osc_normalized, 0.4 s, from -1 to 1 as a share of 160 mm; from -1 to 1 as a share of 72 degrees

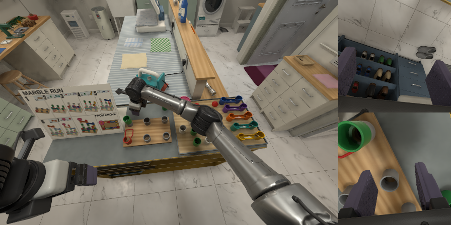R 625 38 127, 10 19 -98, 89 -46 0, 52. L 300 205 339, 0 0 -100, 0 -100 0, 94. Base. Head -18 57. Camera 226 -21 657, 51 -17 -84, -31 -95 0

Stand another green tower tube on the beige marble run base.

[0.127, -0.572, -0.100, -0.088, 0.043, 0.000, -0.11, 0.000, 0.000, 0.000, 0.000, 0.000, 0.000, -1.00, 0.000, 0.000, 0.000, 0.000, 0.000]
